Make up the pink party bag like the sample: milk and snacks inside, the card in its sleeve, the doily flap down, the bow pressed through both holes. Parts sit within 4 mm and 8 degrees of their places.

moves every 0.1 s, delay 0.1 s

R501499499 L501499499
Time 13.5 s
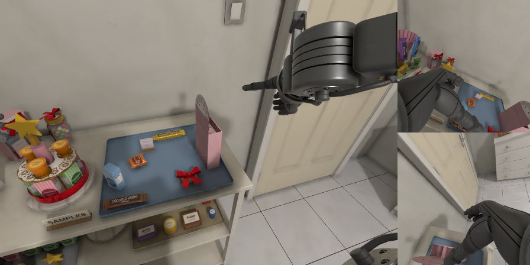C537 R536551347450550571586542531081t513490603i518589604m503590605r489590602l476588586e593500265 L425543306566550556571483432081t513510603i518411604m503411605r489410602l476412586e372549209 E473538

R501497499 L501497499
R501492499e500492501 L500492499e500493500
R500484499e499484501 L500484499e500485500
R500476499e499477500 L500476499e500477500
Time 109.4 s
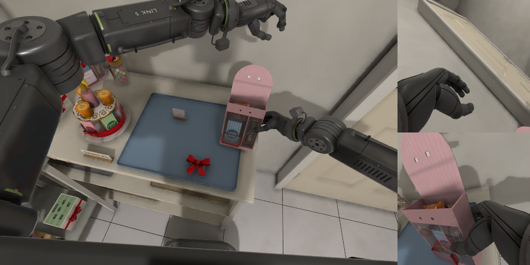C555 R541624338415551510528530591042t512511605i517566605m503566605r489566602l477561591e617583253 L543564368571568520436574479018t513476604i519445605m505445605r491466554l482467549e435550314 E503556

L477497528491481490500
L475502526490481491500
L472509524489481493500
L467517520487482495500
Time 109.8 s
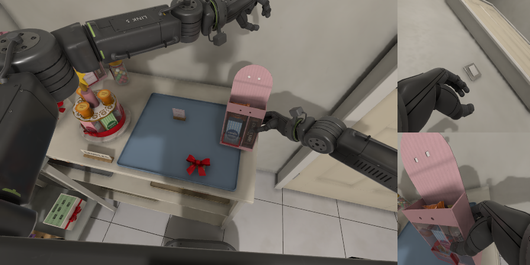C555 R542624338415551510528530591042t512511605i517566605m503566605r489566602l477561591e617583253 L536564378573562529452576457022t512478604i519444605m505443605r492466555l482467550e431553313 E503556

L464526517485484497500
L459534514483485499500
L457540512482486501500
L455544510481486502500
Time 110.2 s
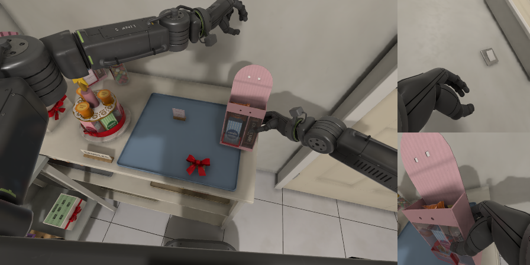C555 R542624338415551510528530591042t512511605i517566605m503566605r489566602l477561591e617583253 L524573384569565531465568435022t512478604i519444605m505443605r492466555l482467550e424553312 E503556

L454546509481487502500
L455547505481488502500
L456547501481490501500
L458548494481493501500
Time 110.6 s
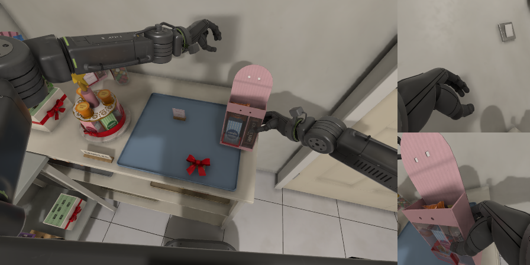C555 R542624338415551510528530591042t512511605i517566605m503566605r489566602l477561591e618583253 L508590387564573525475550417022t512478604i519444605m505443605r492466555l482467550e418552310 E503556

L459549488481496501500
L461549482482499501500
L461550478482501500500
L462550475481502500500
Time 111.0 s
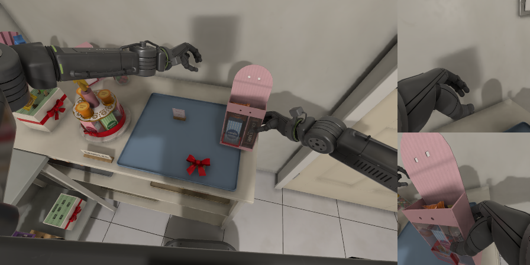C555 R542624338415551510528530591042t512511605i517566605m503566605r489566602l477561591e618583253 L494607383562578511479530407022t512478604i519444605m505443605r492466555l482467550e413552307 E503556

L462551474481502500500
L463550474481502500500
L465548475483502500500e498508499
L475533482488502500500e499507499
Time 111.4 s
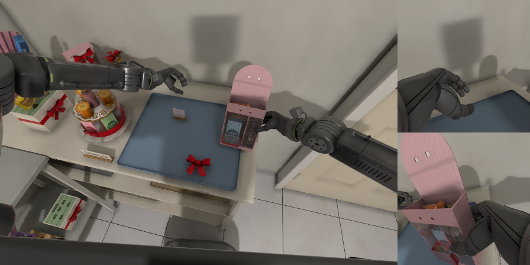C555 R542624338415551510528530591042t512511605i517566605m503566605r489566602l477561591e618583253 L481625374563577492477509403022t512478604i519444605m505443605r492466555l482467550e410553306 E503556

L487517490e501504500
Le502502501
Re500498502
hold
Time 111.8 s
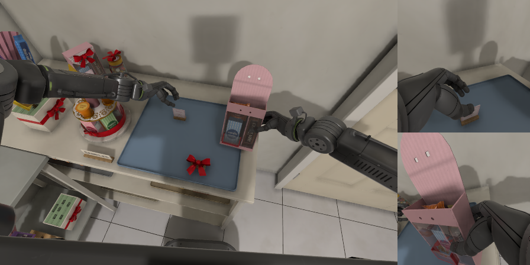C555 R542624338415551510528530591042t512511605i517566605m503566605r489566602l477561591e618583253 L477632371563576485475501403022t512478604i519444605m505443605r492466555l482467550e410555306 E503556

hold
hold
Rl500500501
hold
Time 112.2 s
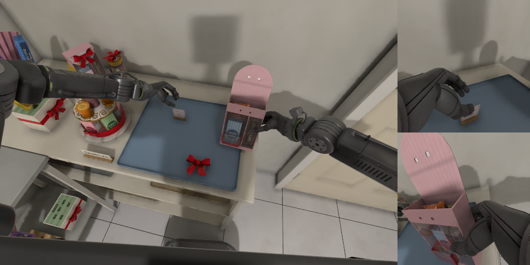C555 R542624338415551510528530591042t512511605i517566605m503566605r489566602l477561592e618582253 L477632371562577485475501403022t512478604i519444605m505443605r492466555l482467550e410555306 E503556

L500499499
hold
hold
L500513499t500499500
L500527499t501494499i500503499m500502499r500500499l501500499
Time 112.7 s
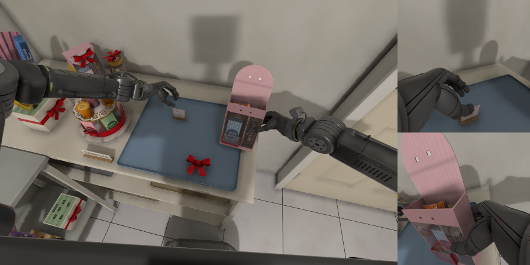C555 R542624338415551510528530591042t512511605i517566605m503566605r489566602l476561592e618582253 L477633371562577485475501403022t512478604i519444605m505443605r492466555l482467550e410555306 E503556

L500533499t500498500i500502500m500502500r500501500l501500500
L500527499t500499500i500501500m500501500
L500516499t500495499i500502500m500502500r500500499l500500499
R500499498l502500499 Lt500501500i500499500m500499500r500500501l499500500
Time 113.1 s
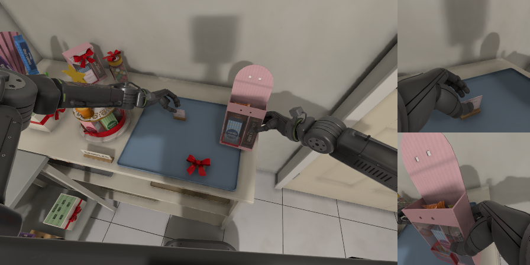C555 R542624338415551510528530591042t512511605i517566605m503566605r489566602l476561592e618582253 L477643371562577485475501403016t513474604i519446605m505445605r492466555l482467550e412564306 E503556

Lt500497500i500502500m500502500r500500499l500500499
Lt500502501i500501500r500500501l500500501
Lt500498501i500504501m500504501
Lt500497500i500504500m500504500
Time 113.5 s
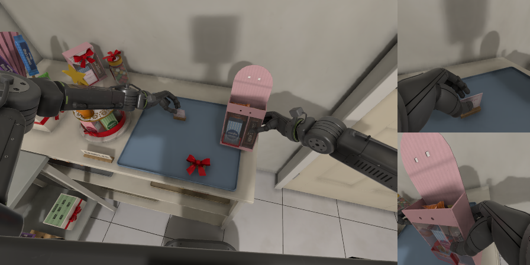C555 R542624338415551510528530591042t512511605i517566605m503566605r489566602l477561591e618582253 L477643371562577485475501403014t513474604i520448605m505447605r492466555l482467550e412565306 E503556

Lt500496500i500505500m500505500
Lt500496500i500506500m500505500
Lt500496500i500505500m500505500
Lt500496500i500506500m500505500
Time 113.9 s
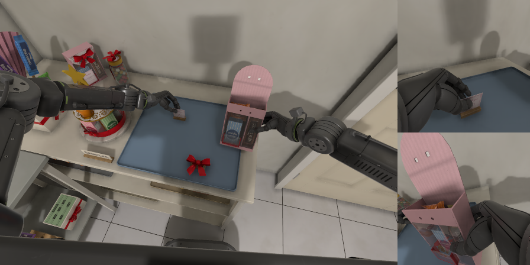C555 R542624338415551510528530591042t512511605i517566605m503566605r489566602l477561591e618582253 L477643371562577485475501403002t513469604i520454606m505453605r492466556l482467550e412565306 E503556

Lt500496500m500505500
hold
Lt500496499i499503499m500501499r500500499l501500499
Lt501492497i499504498m500502498r500500497l501500498
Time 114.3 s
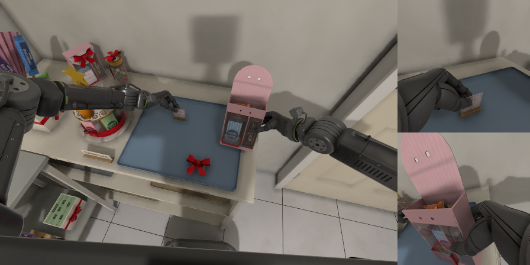C555 R542624338415551510528530591042t512511605i517566605m503566605r489566602l477561591e618582253 L477643371562577485475501403000t513468605i520457606m505456606r492466555l482467550e412564306 E503556

hold
Lt501491497i499506498m500504498l500500498
Lr500500498l500500498
L500497498r500500498
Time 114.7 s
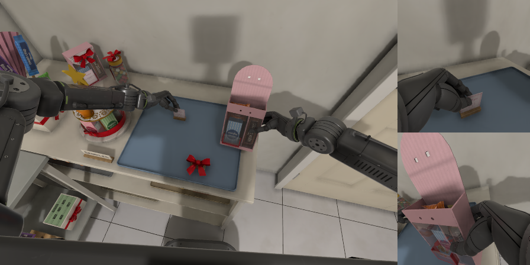C555 R542624338415551510528530591042t512511605i517566605m503566605r489566602l477561591e618582253 L477643371562577485475501403000t513467604i520457606m505457605r492466552l482467547e412565306 E503556

L500486498r500500498l501500498
L500475495
L505468480501500500500r500499498l500499498
L511468462502501499500
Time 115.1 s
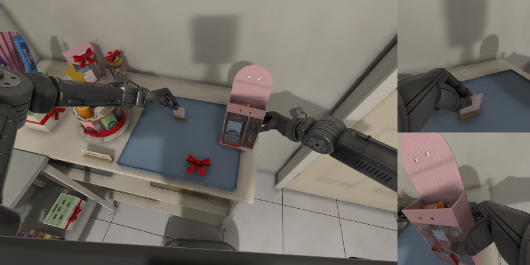C555 R542624338415551509528530591042t512511605i517566605m503566605r489566602l477561591e618582253 L477637369562577485476501403000t513467605i520458606m505457605r492466550l482467545e409559305 E503556

L517470449503502499500
L520471444504503498500
L525472444504503498500r500499499l500499499
L530472446504503498500
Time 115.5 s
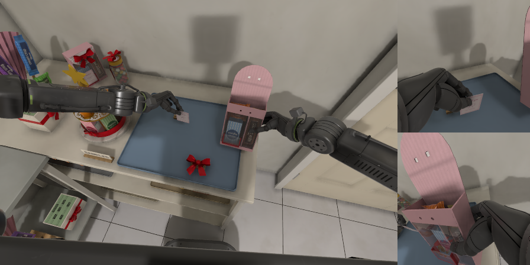C555 R542624338415551510528530591042t512511605i517566605m503566605r489566602l477561591e618582253 L484627352563577488474506404000t513467605i520458606m505457605r492465549l482466544e398557298 E503556

L537472451504503498500e493503494
L542472457505502498500e503504502
L548472462505502498500
L551473467504502498500
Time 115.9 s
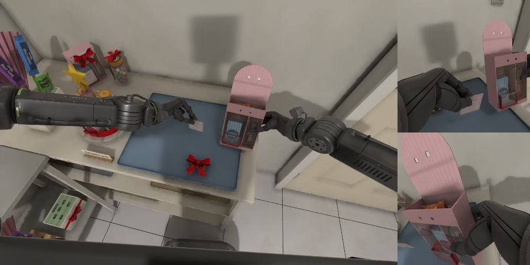C555 R542624338415551510528530591042t512511605i517566605m503566605r489566602l477561591e618582253 L498617336564576491472512405000t513467605i520458606m505457605r492465548l482465544e397558297 E503556

L554474472504503498500
L554477478504502499500e537501525
L548487492503502499500e538503523
L538498504502501499500e535503519
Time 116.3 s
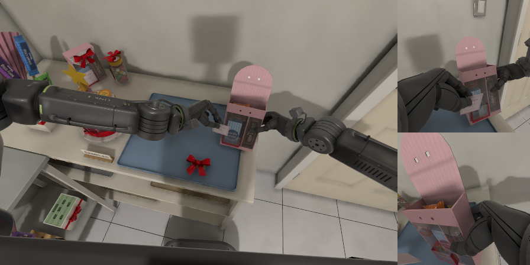C555 R542624338415551510528530591042t512511605i517566605m503566605r489566602l477561591e618582253 L516609329565576492470517406000t513467605i520458606m505457605r492465548l482465544e409559305 E503556

L523503508e523505511
hold
L501500501
hold
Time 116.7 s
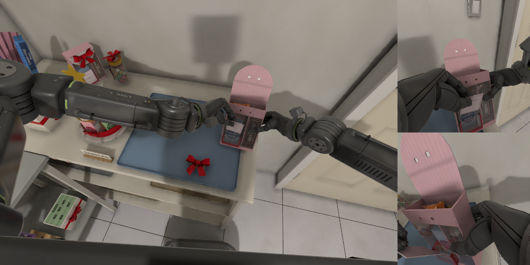C555 R542624338415551510528530591042t512511605i517566605m503566605r489566602l477561591e618582253 L522610331565575492469517406000t513467605i520458606m505457605r492465548l482465544e414560308 E503556

hold
hold
hold
L500507502499497499500
L501514504497494498500
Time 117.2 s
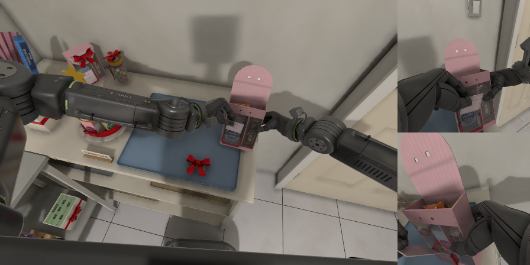C555 R542624338415551510528530591042t512511605i517566605m503566605r489566602l477561591e618582253 L522611332565575493470517406000t513467605i520458606m505457605r492465548l482465544e414561308 E503556

L501518503496494498500
L500517501497495498500
L499515499497497499500
L498513498496498500500
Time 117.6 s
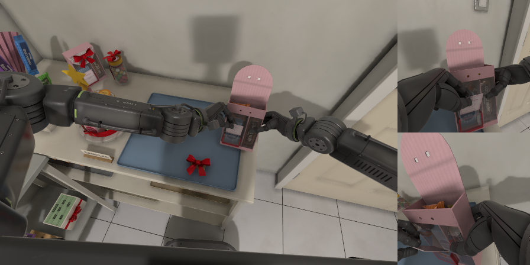C555 R542624338415551510528530591042t513511605i517566605m503566605r489566602l477561591e618582253 L523617333567574494476514404000t513467605i520458606m505457605r492465548l482465544e416567307 E503556

L498508498
L499504499498500501500
Rt500531492r501496499l501501501 Lt502490497
hold
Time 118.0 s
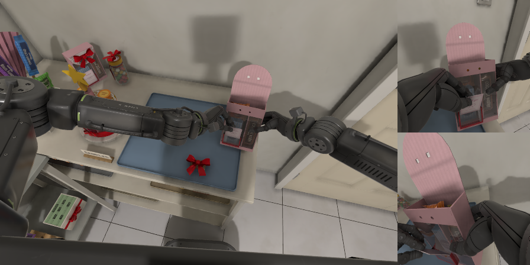C555 R542625338415552510529530591042t513511605i517566605m503566605r489565602l477561591e618582253 L523619332567574492477511403000t513467605i520458606m506457605r492465548l482465544e416568307 E503556

hold
Lt501493498i499504499m500503499
Lt500498500i500501500m500501500
Lt500501500i500499500m500499500
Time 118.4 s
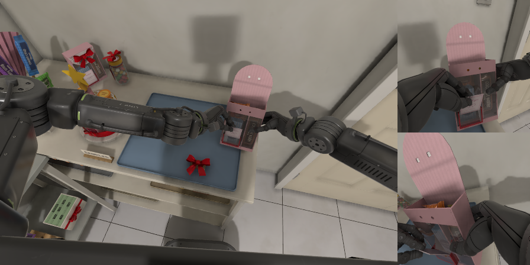C555 R542624338415552510529530591042t513511605i517566605m503566605r490566602l476561592e618582253 L523619332567574492477511403000t513468605i521458606m506456606r492465548l482465544e416568307 E503556

hold
Lt500501499i500498500m500498499
Lt500502499i500497500m500497499
Rt499531492r500496500l502500500 Lt500506500i500493500m500493500r500500501l500500501
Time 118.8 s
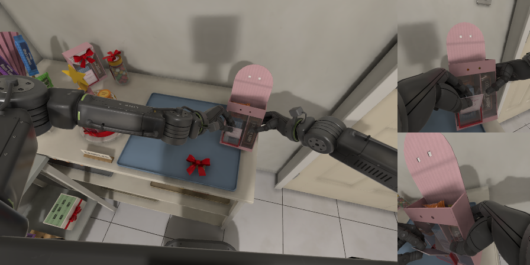C555 R542624338415552510529530591042t514511605i517566605m503566605r490565602l476561592e618582253 L523619332567574492477511403001t513469604i521456606m506455605r492465548l482465544e416568307 E503556

Lt500505500i499492500m500492500r500501504l500502502
L499500499t500503500m500492501l500501502
Rt497530492i501481496 Lm499493501r500500503
L499498499r500500503l501501503
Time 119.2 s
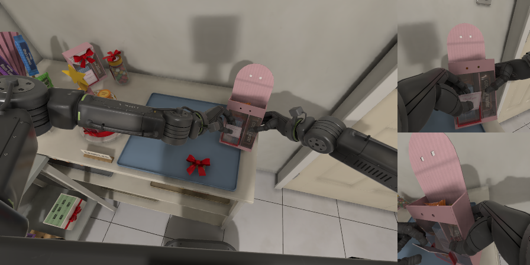C555 R542624338415552510529530591042t515511605i517566605m503566605r489565602l476561592e618582253 L523620332567574492477511403013t513473604i520448606m506448605r492466552l482466546e416568307 E503556

L497493501i500501500r500500502
Rt495530492r500496499l503500499 L494486503t500503500i500498500m499494500r500500502e495486501
L485477506499500499500t500505500i500496500m499491500l500500502e487475499
L476469510499501498500r500501501
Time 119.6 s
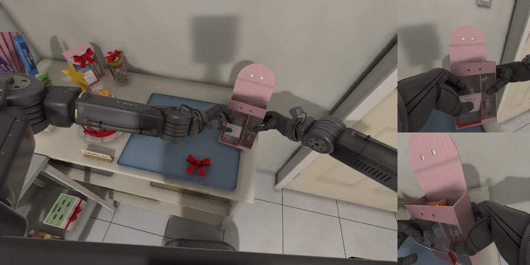C555 R542624338415551510529530591042t514511605i518566605m503566605r489565602l478561591e618582253 L521616333567574492477510403018t513476604i520446606m504444605r492466555l482468549e414564307 E503556

L472461519497502496500
L472454528495503493500
Ri499484497m501490498r501496500l501499500 L477450536493503491500m501503500
L484449540492504490500m501505500
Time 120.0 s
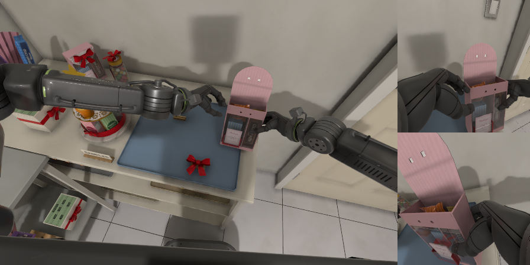C555 R542624338415551510528530591042t509510604i518565605m503566605r489566602l478562591e618582253 L512601342571569486474507404024t513478604i520444606m504439605r492467555l482467550e407550304 E503556

Rt502532492 L497454544492504488500
L512460546491504487500
Rt504531492i500484496m500489497r500495499l500498500 L529471545491504487500e558465518
L539481541491504488500
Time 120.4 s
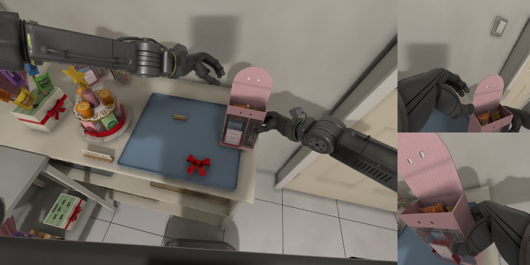C555 R542624338415551510528530591043t509510604i518565605m504566606r490567602l477562591e618582253 L515587357580555475470500405022t513478604i520444606m505443605r492467555l482467550e418532307 E503556

L532491526494503491500
Rt504532492l501498500
hold
L499499498
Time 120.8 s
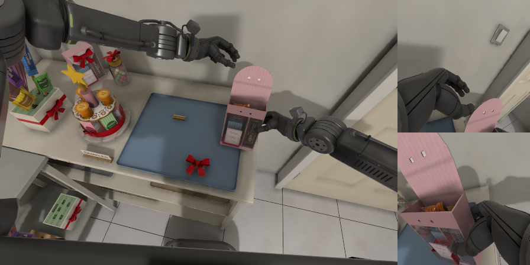C555 R541624338415551510528530591043t511510604i518565605m504566605r490566602l477562591e617582253 L523584364583548470467497406022t513478604i520444606m505443605r492467555l482467550e428531310 E503556

Rt504532492l500498500 L499500498500500500500
hold
hold
L501500491503498501500
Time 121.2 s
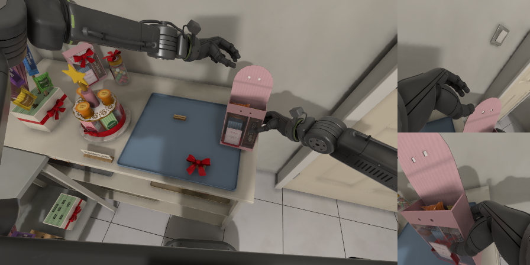C555 R542624338415551510528530591043t512510605i518565605m504565605r490566602l477561591e618582253 L523585364583548470467497406022t513478604i520444606m505443605r492467555l482467550e429531310 E503556

L503500483505497501500
L507502482
L511505487
Rt504532492 L515509492
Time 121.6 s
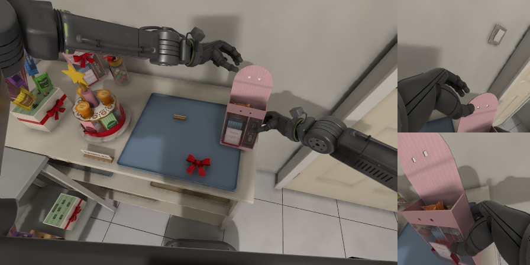C555 R542624338415551510528530591043t512510605i518565605m504565605r490566602l477561591e618582253 L526585360583550474470501405022t513478604i520444606m505443605r492467555l482467550e425537311 E503556

L516510494
L511507495
hold
hold
